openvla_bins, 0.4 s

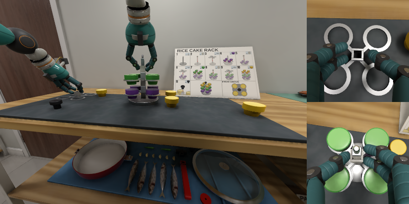R -41 -142 404, -2 56 82, 100 -4 5, 20, tips 0 -21 146, 12 17 147, -12 16 147. L -387 -60 513, 12 55 83, 98 6 -18, 32, tips 0 25 145, 12 -24 147, -12 -23 147. Camera 143, 0 -95 -30

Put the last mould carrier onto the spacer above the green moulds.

138 116 113 128 128 128 134 128 109 128 128 147 128 128 149 128 128 135 130 128 128 128 33 128 123 128 128 132 128 128 132 128
